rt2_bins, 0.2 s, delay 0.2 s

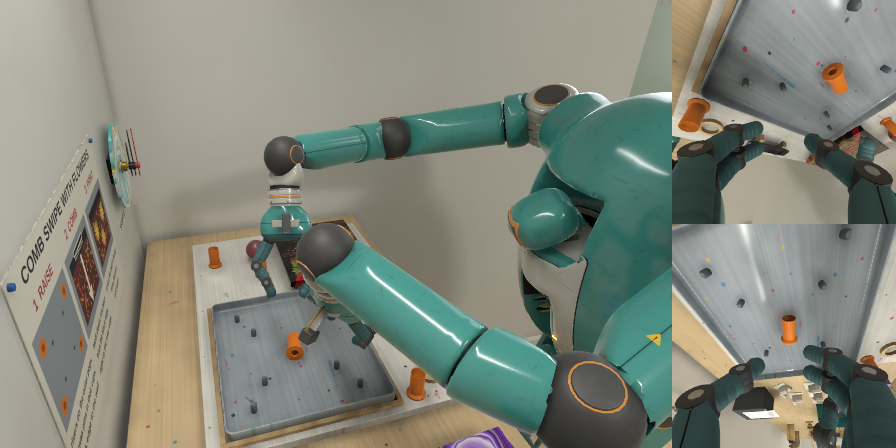R 573 -48 134, 2 45 -90, -100 -2 -3, 39, tips 0 -29 145, 12 28 147, -12 27 147. L 480 47 126, -17 -48 -86, 74 -64 21, 41, tips 0 30 146, 12 -29 146, -12 -29 147. Base. Camera 558 630 613, -9 -88 -46, -99 10 1

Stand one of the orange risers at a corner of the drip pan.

0 128 130 118 128 128 128 175 128 128 128 128 128 128 128 128 128 117 134 130 138 115 104 172 128 128 128 128 128 128 128 128 128 128 128 128
